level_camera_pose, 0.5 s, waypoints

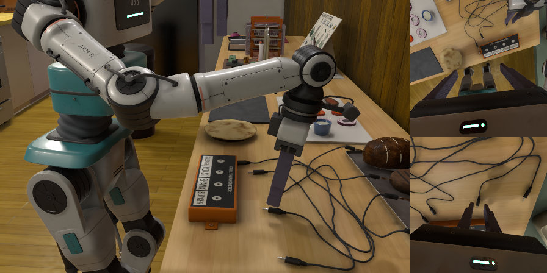R 137 394 697, -17 98 5, -31 0 -95, 30. L 23 120 939, 0 100 0, -25 0 -97, 128. Base. Camera 438, 0 36 93, 100 0 0
R534599424483598505469500405030 L506530485500600500475500403128 B500500500

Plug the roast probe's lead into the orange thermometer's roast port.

R535605425483598505469500405030
